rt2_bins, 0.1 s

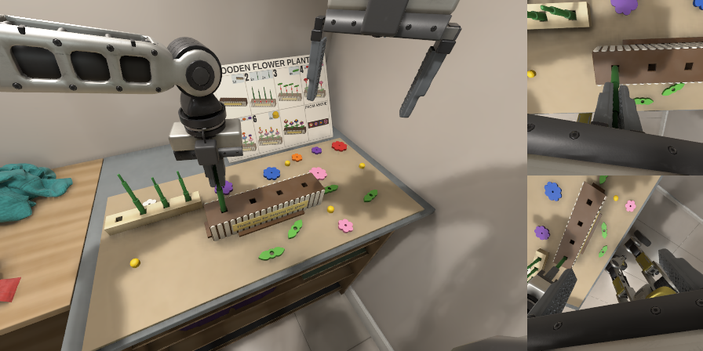R 360 -200 1168, 0 0 -100, -60 -80 0, 110. L 430 8 990, 1 0 -100, -10 -100 0, 8. Base. Head -13 44. Camera 120 -18 1287, 70 -16 -69, -22 -98 0

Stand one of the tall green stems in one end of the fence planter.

0 128 128 128 128 128 128 0 128 128 128 128 128 128 255 128 128 128 128 128
